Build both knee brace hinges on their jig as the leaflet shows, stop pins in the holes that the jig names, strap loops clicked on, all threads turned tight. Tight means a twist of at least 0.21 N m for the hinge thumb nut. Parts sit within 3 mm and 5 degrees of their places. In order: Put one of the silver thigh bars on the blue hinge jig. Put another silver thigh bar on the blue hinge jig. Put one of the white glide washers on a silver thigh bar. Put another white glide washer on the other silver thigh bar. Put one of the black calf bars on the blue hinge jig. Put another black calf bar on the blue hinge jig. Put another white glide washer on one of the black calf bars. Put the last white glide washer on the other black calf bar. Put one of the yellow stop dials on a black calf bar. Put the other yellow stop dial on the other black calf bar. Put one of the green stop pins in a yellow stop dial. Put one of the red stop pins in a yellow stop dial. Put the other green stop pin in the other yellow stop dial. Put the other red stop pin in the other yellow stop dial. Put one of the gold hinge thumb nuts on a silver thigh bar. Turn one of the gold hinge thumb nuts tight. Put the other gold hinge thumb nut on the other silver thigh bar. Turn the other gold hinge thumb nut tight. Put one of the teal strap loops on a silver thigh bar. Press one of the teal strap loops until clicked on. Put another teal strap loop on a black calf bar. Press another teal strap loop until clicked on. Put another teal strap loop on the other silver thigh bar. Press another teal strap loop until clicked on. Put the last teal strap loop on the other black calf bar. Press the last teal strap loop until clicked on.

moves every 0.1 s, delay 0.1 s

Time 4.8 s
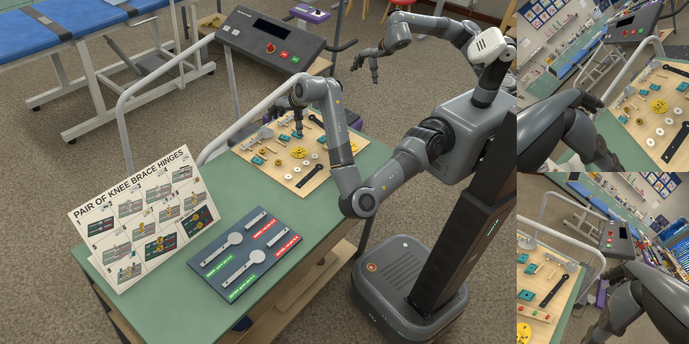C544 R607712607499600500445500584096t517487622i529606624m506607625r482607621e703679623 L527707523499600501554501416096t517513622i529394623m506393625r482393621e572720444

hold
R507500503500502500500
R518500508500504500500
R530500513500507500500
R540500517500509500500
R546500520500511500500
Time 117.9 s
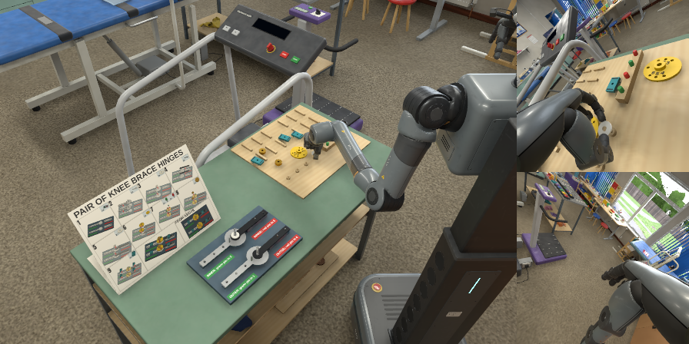C544 R706667575500600500534500594096t517487622i529606623m506607625r482607621e780634518 L558774563499600502510502400011t517473608i526436609m506456564r487459557e596727457

L482468462500497499500
L476479449500495499500
L472490443500494500500e509485461
L471497441500494500500e505479458
L472500441500493500500e500472456
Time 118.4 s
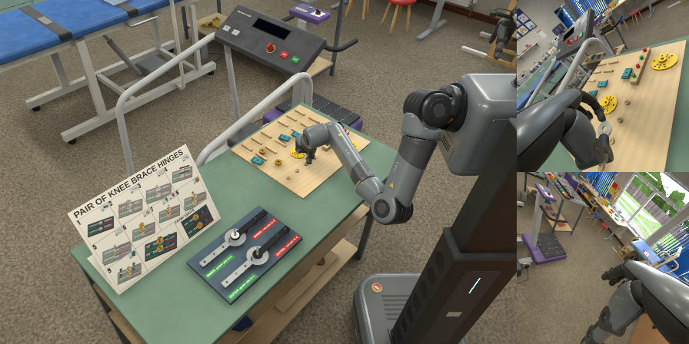C544 R706666575500600500534500594096t517487622i529606623m506607625r482607621e780634518 L546762538499600502518502402012t517473608i526436609m506455563r486458556e596720440

L472500441500493500500
L472500441500492500500
L472500441500492499500
L472500441500492499500
L472500441499492500500
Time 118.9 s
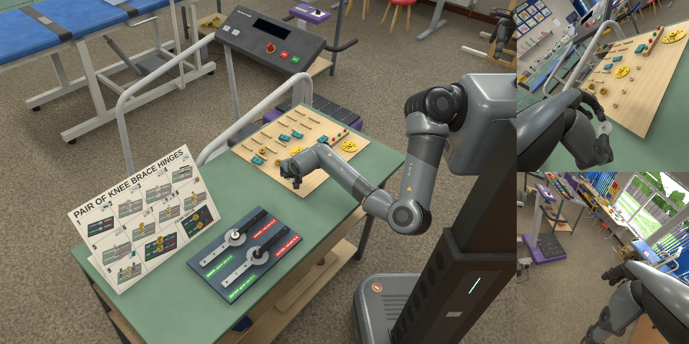C544 R706667575500600500534500594096t517487622i529606623m506607625r482607621e780634518 L530762505500600502531502405011t517473608i526436609m506455563r486458556e599706420

L473500442499492500500e509486486
L472500442500492500500e509493492
L472500442500492500500e505493494
L473500441499493500500
L473500441499493500500
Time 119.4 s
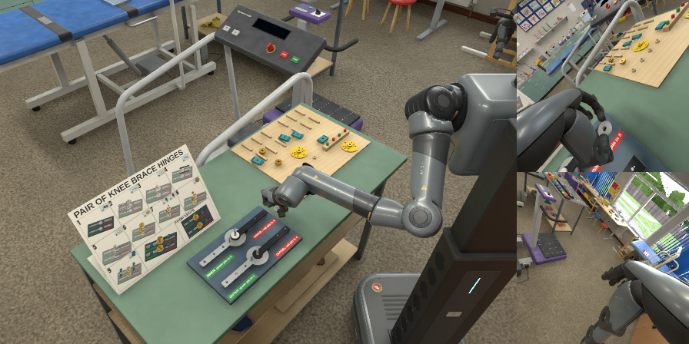C544 R706666575500600500534500594096t517487622i529606623m506607625r482607621e780634518 L514762473499600502546502411011t517473608i526436609m506455563r486458556e603699412

L472500442500494500500
L474501446500495500500e491502503
L477502454500496500500e492513511
L485505467499497500500e493516513
L491506479499498500500t501496499i499507497e495513512
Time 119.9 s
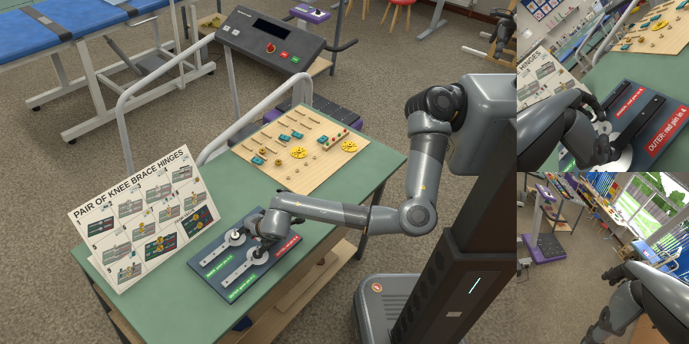C544 R706666575500600500534500594096t517487622i529606623m506607625r482607621e780634518 L500762444500600502554502416011t517473608i526436609m506455563r486458556e598698413

L496505489e497508507
hold
hold
hold
hold
L499501500
